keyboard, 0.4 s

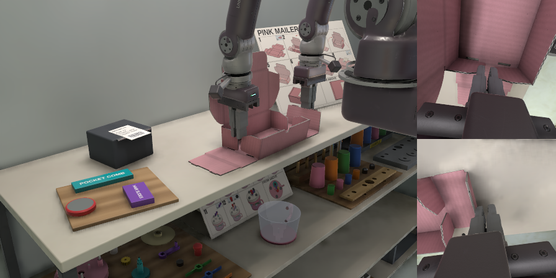R 282 344 1143, -1 100 -2, 73 2 69, 7. L 67 345 945, 3 100 7, 67 4 -74, 7. Base. Camera 404, -1 36 93, 100 3 0

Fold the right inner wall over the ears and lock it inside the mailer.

R> d1 f34 s6 k3 j3 L> a1 f2 w2 z2
